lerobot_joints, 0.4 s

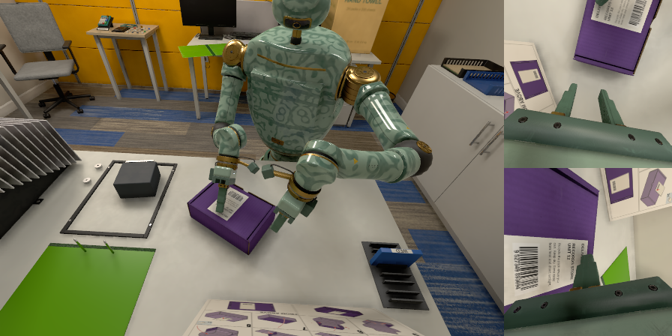R joints 47 -5 -37 97 33 -102 -38, 612 27 855, 66 24 -71, 66 26 71, 0. L joints 89 42 -66 90 118 -109 -11, 596 208 912, 13 -22 -97, -99 1 -13, 40. Torso joints 222. Base. Camera 936 306 1409, -64 -35 -68, -51 86 4
{"right_j1.pos": 47.1, "right_j2.pos": -5.1, "right_j3.pos": -37.2, "right_j4.pos": 97.4, "right_j5.pos": 33.2, "right_j6.pos": -102.2, "right_j7.pos": -38.3, "right_grip.pos": 0, "left_j1.pos": 89.0, "left_j2.pos": 41.9, "left_j3.pos": -65.7, "left_j4.pos": 89.9, "left_j5.pos": 118.3, "left_j6.pos": -109.3, "left_j7.pos": -11.4, "left_grip.pos": 36, "t1.pos": 221.6, "forward.pos": 0.0, "left.pos": 0.0, "turn_left.pos": 0.0}

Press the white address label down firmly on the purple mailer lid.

{"right_j1.pos": 46.8, "right_j2.pos": -4.5, "right_j3.pos": -37.8, "right_j4.pos": 96.5, "right_j5.pos": 32.3, "right_j6.pos": -100.0, "right_j7.pos": -38.7, "right_grip.pos": 0, "left_j1.pos": 89.0, "left_j2.pos": 41.9, "left_j3.pos": -65.7, "left_j4.pos": 89.8, "left_j5.pos": 118.3, "left_j6.pos": -109.3, "left_j7.pos": -11.5, "left_grip.pos": 36, "t1.pos": 221.5, "forward.pos": 0.1, "left.pos": 0.0, "turn_left.pos": 0.0}
